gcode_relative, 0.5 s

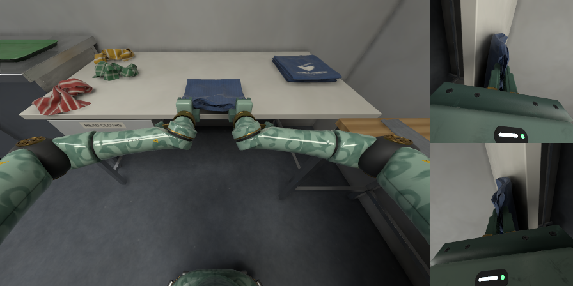R 701 -92 863, 98 0 -19, -19 0 -98, 8. L 702 97 863, 98 1 -18, 18 0 98, 8. Base. Head 0 50. Camera 226 0 1193, 64 0 -77, 0 -100 0

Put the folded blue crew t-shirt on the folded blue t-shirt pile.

T1 G91 G1 X-3.1 Y-0.4 Z71.7 A0.0 B6.5 C-0.2 S5.3
T2 G91 G1 X-3.2 Y-0.2 Z72.6 A-0.1 B6.5 C-0.1 S4.3
